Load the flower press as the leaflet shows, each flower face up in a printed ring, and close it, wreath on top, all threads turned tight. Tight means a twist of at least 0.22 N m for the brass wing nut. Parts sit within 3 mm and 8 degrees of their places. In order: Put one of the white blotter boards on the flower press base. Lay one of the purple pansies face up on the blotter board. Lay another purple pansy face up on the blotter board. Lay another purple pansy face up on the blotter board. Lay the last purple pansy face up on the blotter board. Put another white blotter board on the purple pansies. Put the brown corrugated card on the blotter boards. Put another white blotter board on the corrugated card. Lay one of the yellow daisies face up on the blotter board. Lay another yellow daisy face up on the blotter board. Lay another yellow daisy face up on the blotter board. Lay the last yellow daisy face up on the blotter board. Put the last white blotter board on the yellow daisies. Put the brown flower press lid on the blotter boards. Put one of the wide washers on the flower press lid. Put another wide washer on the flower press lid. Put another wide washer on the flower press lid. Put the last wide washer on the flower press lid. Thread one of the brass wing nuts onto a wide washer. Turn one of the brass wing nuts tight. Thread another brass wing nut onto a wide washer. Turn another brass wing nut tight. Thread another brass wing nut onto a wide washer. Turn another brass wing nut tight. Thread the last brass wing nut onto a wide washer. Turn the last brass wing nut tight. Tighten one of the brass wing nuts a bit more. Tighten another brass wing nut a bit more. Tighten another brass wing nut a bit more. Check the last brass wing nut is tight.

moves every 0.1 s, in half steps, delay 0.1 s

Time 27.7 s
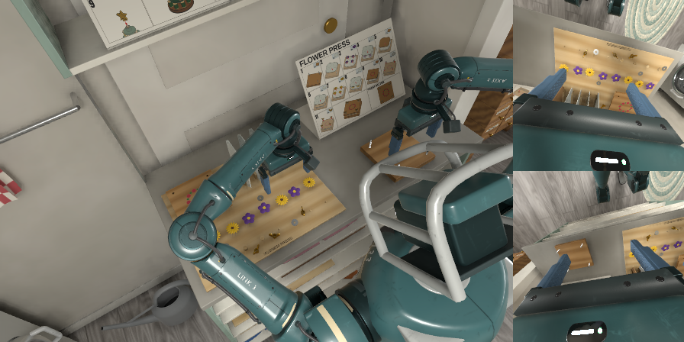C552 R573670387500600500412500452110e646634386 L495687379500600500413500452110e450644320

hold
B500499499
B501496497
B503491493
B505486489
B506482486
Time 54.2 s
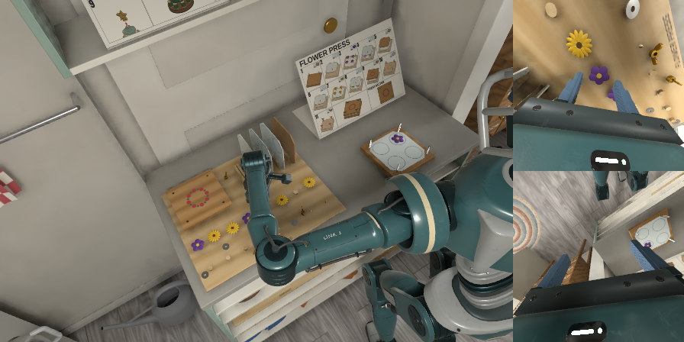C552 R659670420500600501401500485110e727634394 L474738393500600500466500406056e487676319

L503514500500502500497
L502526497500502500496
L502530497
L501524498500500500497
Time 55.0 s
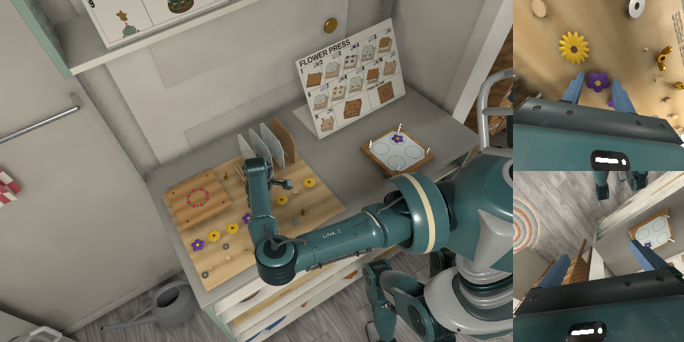C552 R659670420500600501401500485110e727634394 L475744393500600500465500406049e487676320

hold
L500500500500500500497
hold
L500500500500500500497
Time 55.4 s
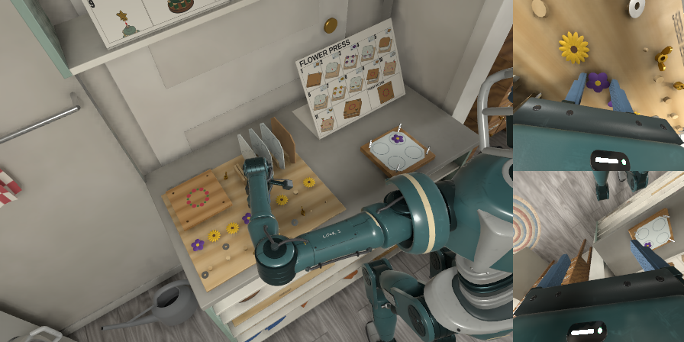C552 R659670420500600501401500485110e727634394 L475744393500600500465500406043e487676320

hold
L500500500500500500497
hold
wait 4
L500482500
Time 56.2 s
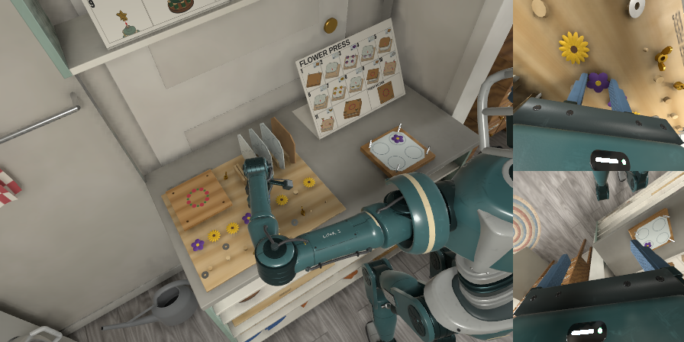C552 R659670420500600501401500485110e727634394 L475744393500600500465500406039e487676320

L508468503
L549474518
L590488532
L611494537
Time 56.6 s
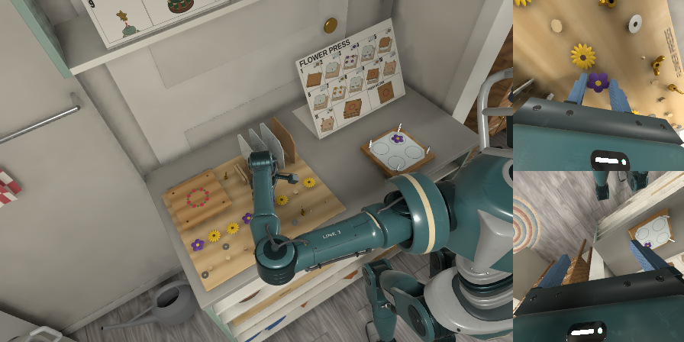C552 R659670420500600501401500485110e727634394 L482739395500600500465500406039e487676320

L613496538
L613496538
L611494537498500499500
L613494538
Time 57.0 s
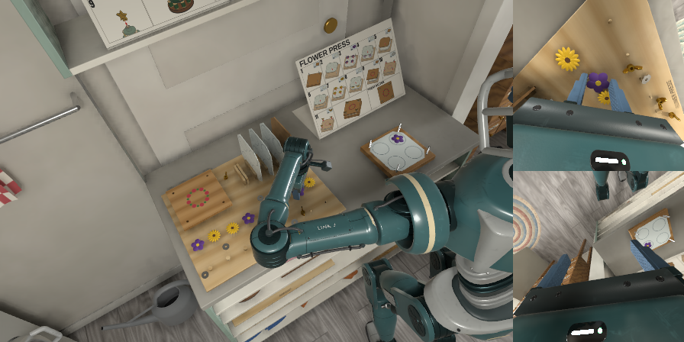C552 R659670420500600501401500485110e727634394 L506738404499600500465500406039e484679330

L613496538
L613496538e502524607
L613494538e514514618
L610494539e526518622
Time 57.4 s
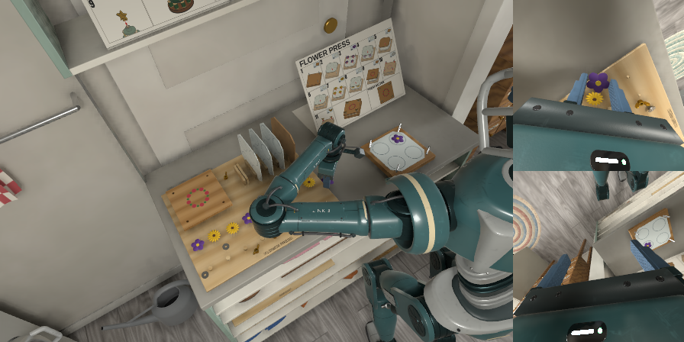C552 R659670420500600501401500485110e727634394 L531737413500600500465500406039e483685352

L613494538e536520622
L609496536e547516617
L613496538500500500500e560514619
L611494540e569510613
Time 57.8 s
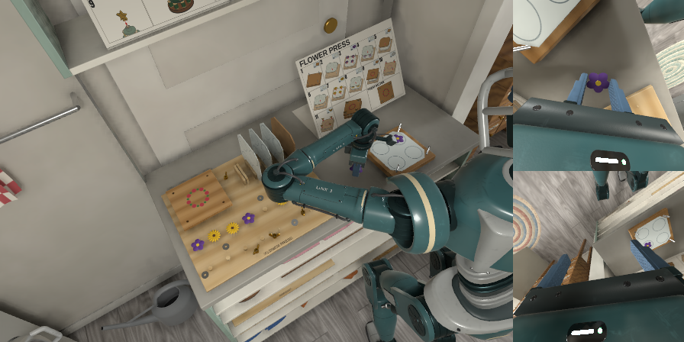C552 R659670420500600501401500485110e727634394 L556736421500600500465500406039e491688378

L611494540
L613494538
L611494537
L610496539
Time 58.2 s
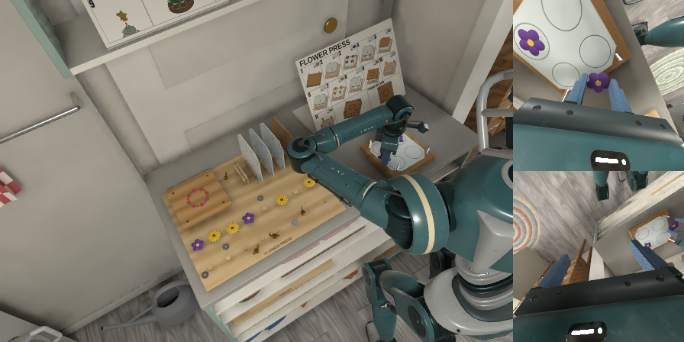C552 R659670420500600501401500485110e726635393 L580735430499600500465500406039e508690402

L610496539
L593506532
L569516524
L537514514
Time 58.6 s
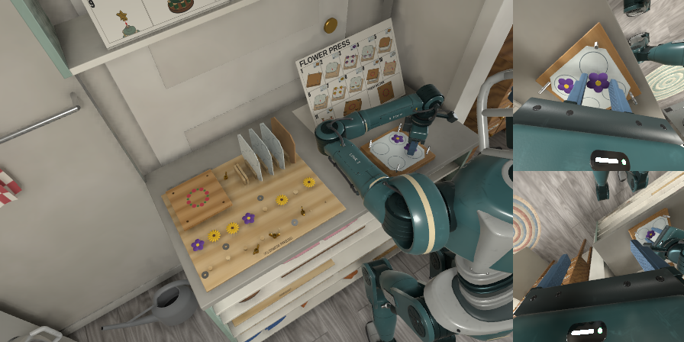C552 R659670420500600501401500485110e726635393 L600735436499600500465500406039e529690416

L513506506
hold
hold
L500500500
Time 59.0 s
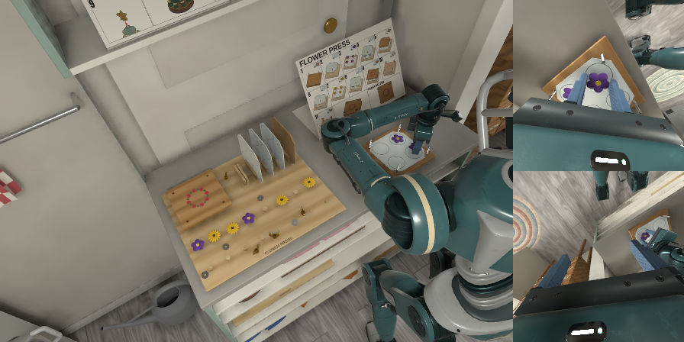C552 R659670420500600501401500485110e726635393 L605737438500600500465500406039e534690417

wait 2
L501514498
L502526497
L501526498
L500518500500500500510
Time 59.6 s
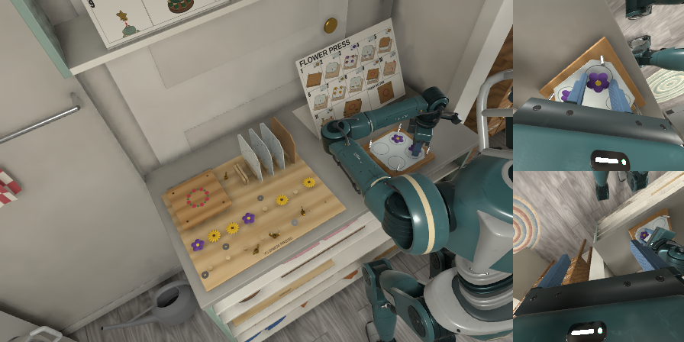C552 R659670420500600501401500485110e727635393 L605740438500600500465500406039e534692417

L500510500
hold
hold
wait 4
L498482499
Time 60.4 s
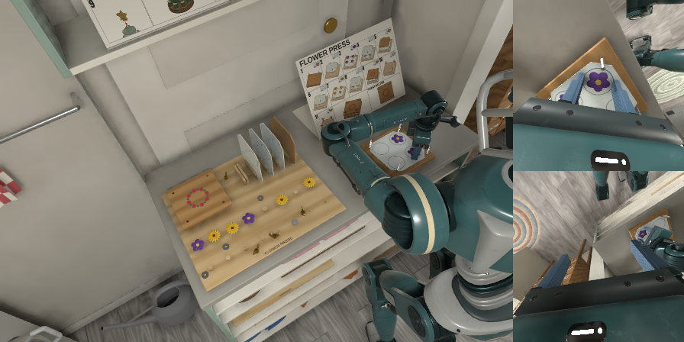C552 R659670420500600501401500485110e727635393 L606742438500600500465500406049e534693417

L491468499500498500507
L451476490500492500500
L403490480500488500500
L381498477498486499500
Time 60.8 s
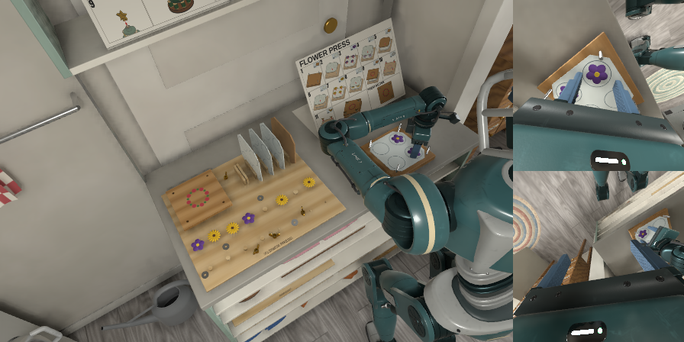C552 R659670420500600500401500485110e727635393 L601738437500600500468500405056e529691415

L377498476498484499500
L381498474499484502500
L384498474499484502500
L385500475500484500500
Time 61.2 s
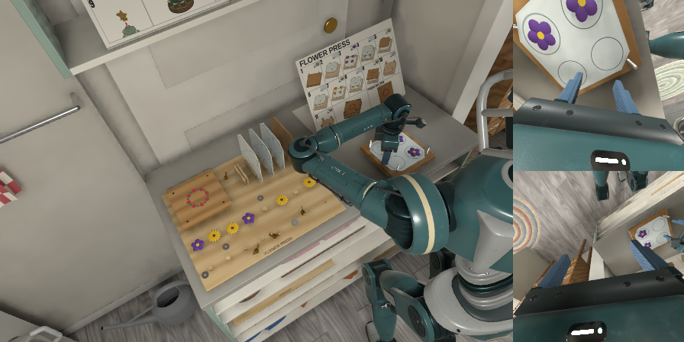C552 R659670420500600500401500485110e727635393 L575737432500600500479500402056e507691401

L386500473500484500500
L390498471499484502500
L393498471499484502500e449480400
L393498468500484500500
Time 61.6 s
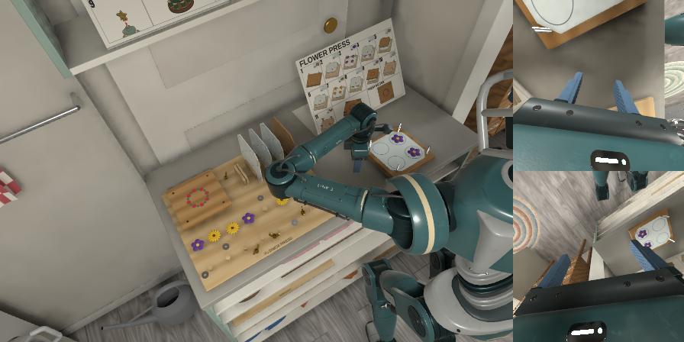C552 R659670420500600500401500485110e727635393 L550737426500600500491500400056e491689379

L392498465500484500500
L385500458500484500500
L380498454499486502500
L378498450499484502500
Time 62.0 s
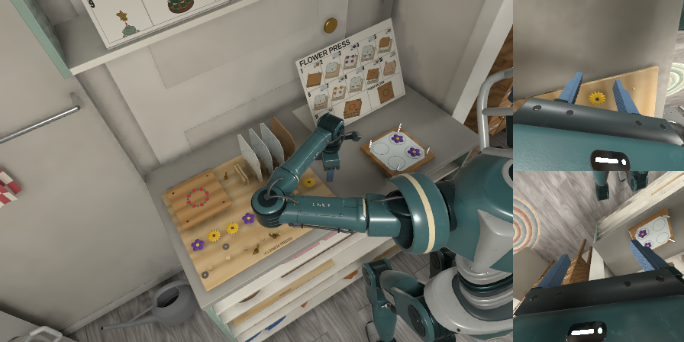C552 R659670420500600501401500485110e727634393 L529736419501600500501500400056e483685355

L382498448500484500500
L389498446500484500500
L391498442500484500500
L394498442500484500500
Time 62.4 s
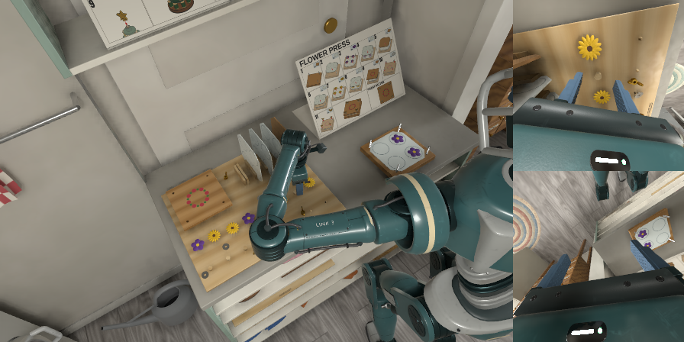C552 R659670420500600500401500485110e727634394 L500736406501600500515500401056e484679332

L392498441499484502500e516492440
L392498441499484502500e517492448
L396500443500486500500e515494459
L413510450500488500500
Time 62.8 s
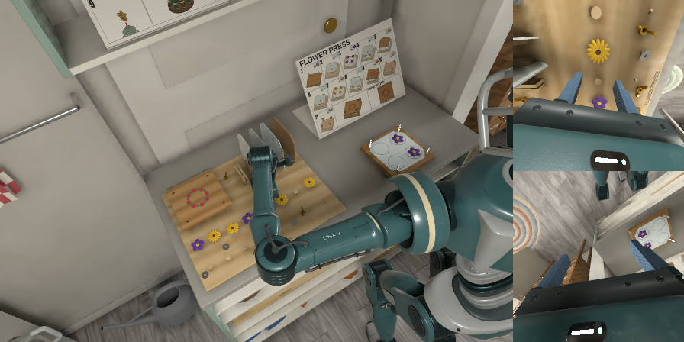C552 R659670420500600501401500485110e727634393 L476735393501600500527500404056e487676319

L435518464499490502500
L463516479499494502500
L487506494
hold
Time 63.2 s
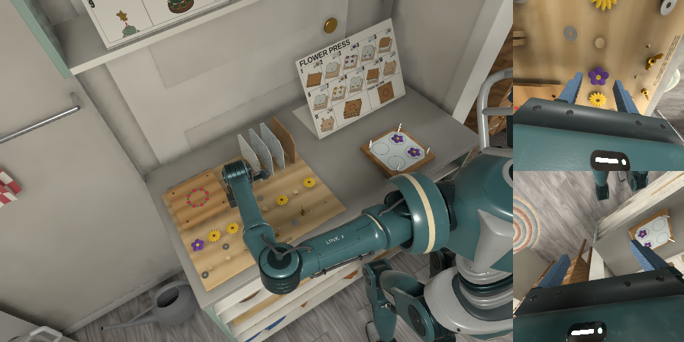C552 R659670420500600501401500485110e727634393 L462738384501600500534499406056e489675315

hold
L500500500
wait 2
L500514500502500501497
L502528501500500503496
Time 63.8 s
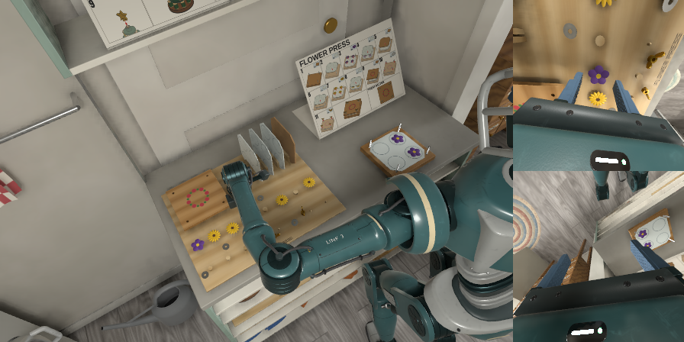C552 R659670420500600501401500485110e727634394 L462738384501600500534500406056e489675315

L502530501
L502526501500500500497
L500516500
hold
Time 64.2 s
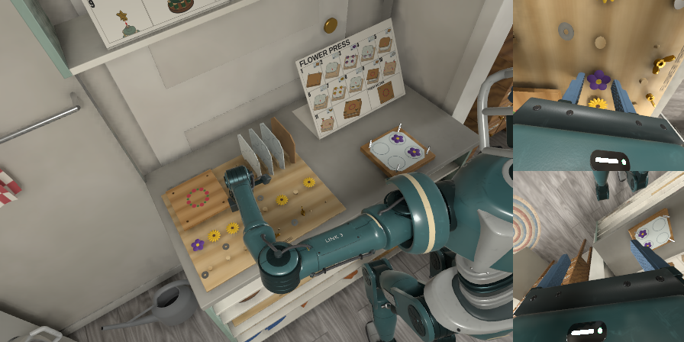C552 R659670420500600501401500485110e727634394 L462744385499600500534500406049e489675315

hold
L500498500500500500497
L500500500500500500496
L500500500500500500497
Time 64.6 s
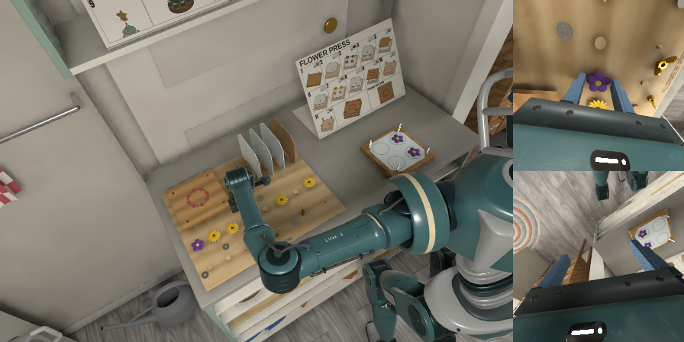C552 R659670420500600501401500485110e727634394 L462745384500600500534500406046e489675316

hold
L500500500500500500497
hold
L500500500500500500497
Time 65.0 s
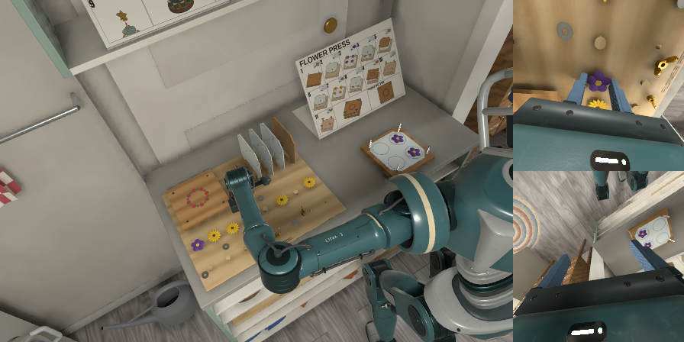C552 R659670420500600501401500485110e727634394 L462745384500600500534500406040e489675316

hold
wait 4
L500482500
L507468505
L547472524
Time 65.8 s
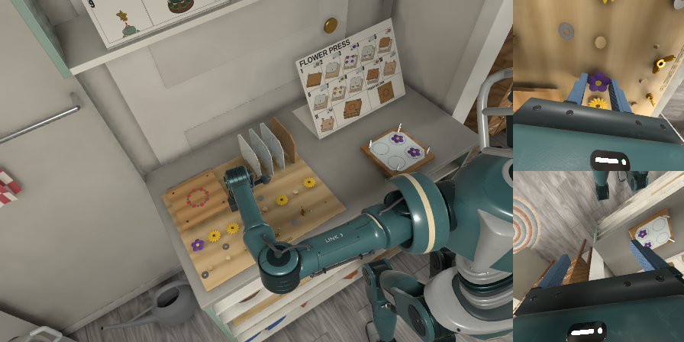C552 R659670420500600501401500485110e727634394 L462742385499600500534500406040e489675315

L586484544
L604488554
L608490555
L608490555
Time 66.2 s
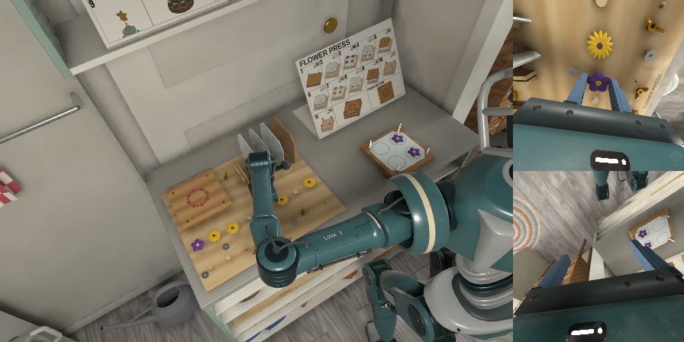C552 R659670420500600501401500485110e727634394 L480738394499600500534500406040e487675318

L608490555500500497500
L607490554
L605490553
L604490554
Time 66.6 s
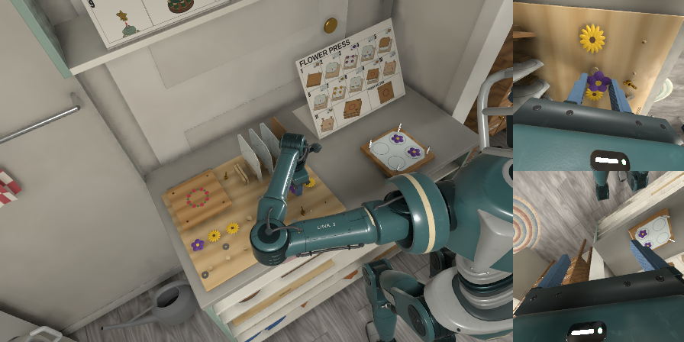C552 R659670420500600501401500485110e727634394 L501736405500600500534500406040e484679332

L607490556e495522607
L610490556
L605488555500500500500
L605490553
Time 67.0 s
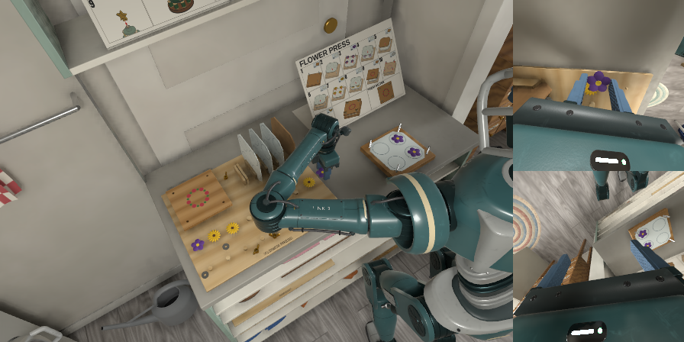C552 R659670420500600501401500485110e727634393 L528734419500600500534500406040e483684354

L605490555
L607488556
L605488555e560498612
L607490554
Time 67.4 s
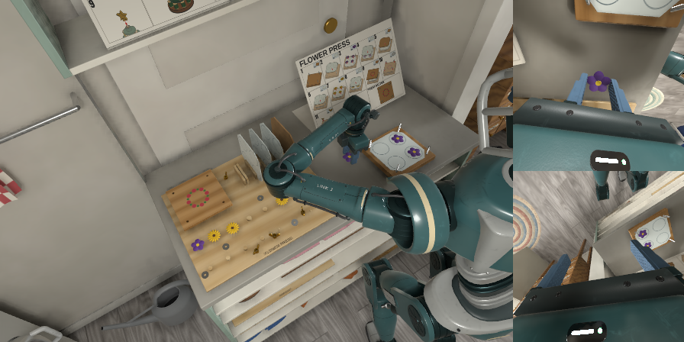C552 R659670420500600501401500485110e727634393 L548732429500600500534500406040e492687381

L607490554
L601494552
L591502548
L558526532
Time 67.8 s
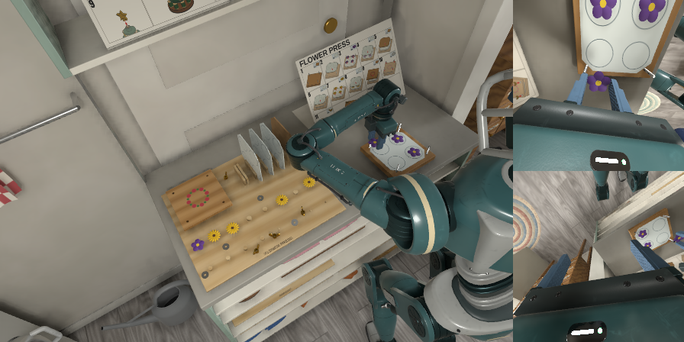C552 R659670420500600501401500485110e726635393 L573730442500600500534500406040e508686402

L527544514
L507536505
L502514501
hold
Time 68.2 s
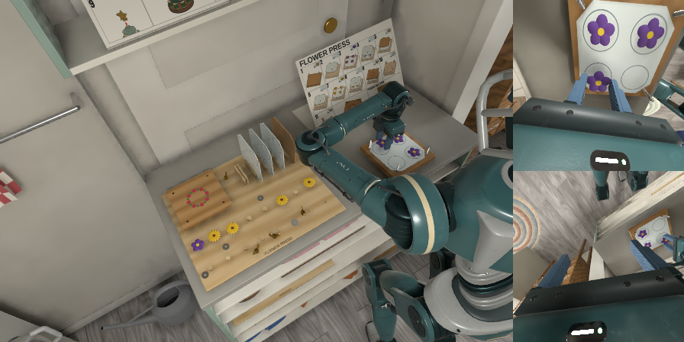C552 R659670420500600501401500485110e726635393 L579736446500600500534500406040e515690408

hold
hold
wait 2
L500514500498500499500
L500528500
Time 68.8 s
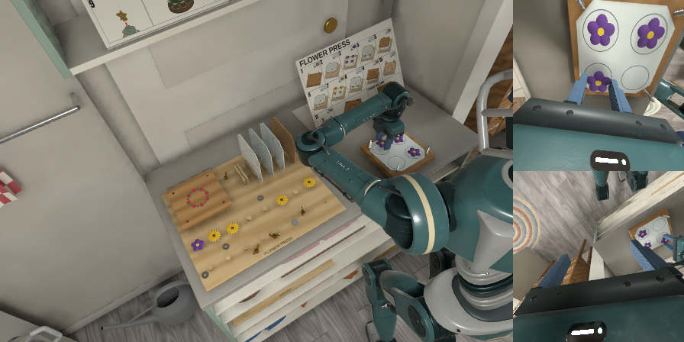C552 R659670420500600501401500485110e727635393 L579736446500600501534501406040e515690407

L500528500
L500520500499502502509
hold
L502502501500500500500
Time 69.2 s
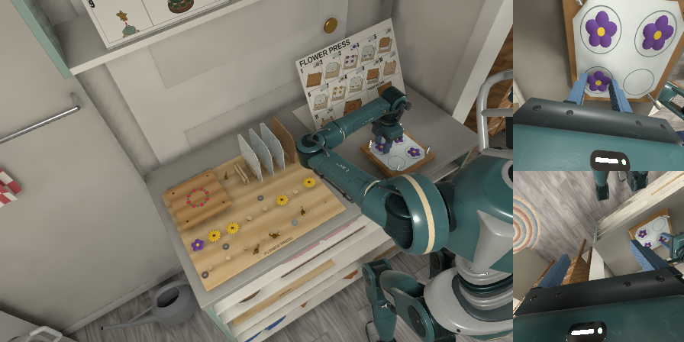C552 R659670420500600501401500485110e726635393 L579741445500600500534500406040e515692407

hold
hold
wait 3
L500482500
L497462498500500500507
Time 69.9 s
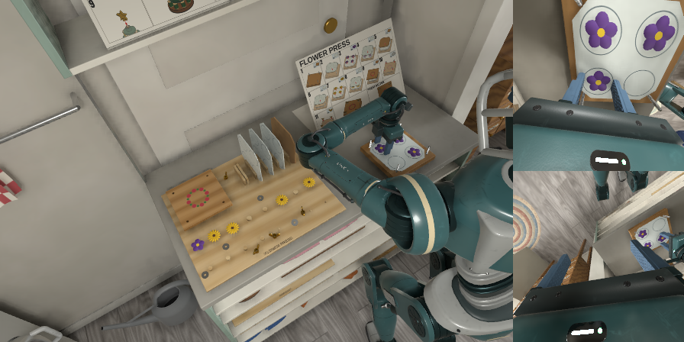C552 R659670420500600501401500485110e727635393 L579742446500600500533499406049e515692407

L486444492
L470436484
L440452470
L412480455
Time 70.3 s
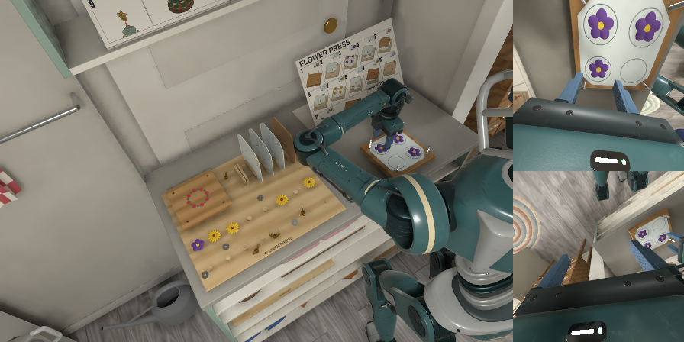C552 R659670420500600500401500485110e727635393 L576731444500600500533500406056e512687406

L396498446
L391504442
L388506440500500500500
L387508442
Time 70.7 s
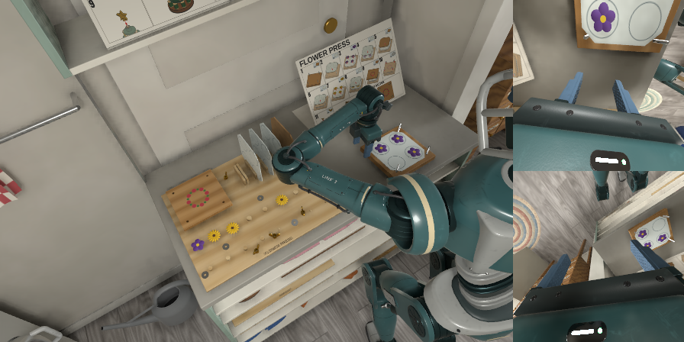C552 R659670420500600500401500485110e727635393 L555728433500600500533500406056e496687388

L387506442e447486374
L387506442e460478373
L390506444
L389506443
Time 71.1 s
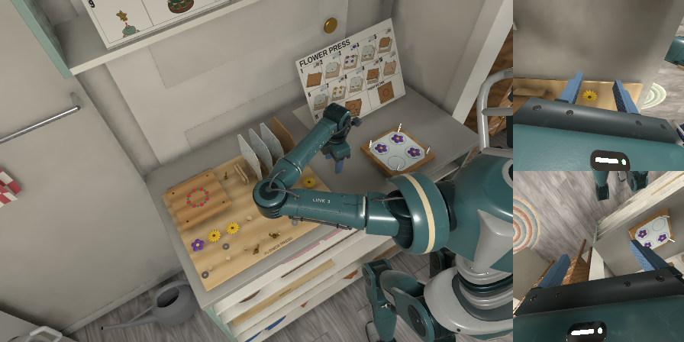C552 R659670420500600501401500485110e727634393 L530730420500600500533500406056e484684361

L387506442
L389506443
L386506443
L386504443502500501500
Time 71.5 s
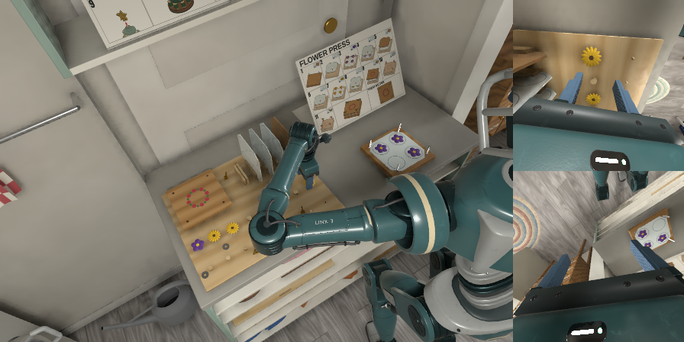C552 R659670420500600500401500485110e727634393 L506731407500600500533499406056e483680336

L390504444
L389506443
L389506443
L389506443e512494469
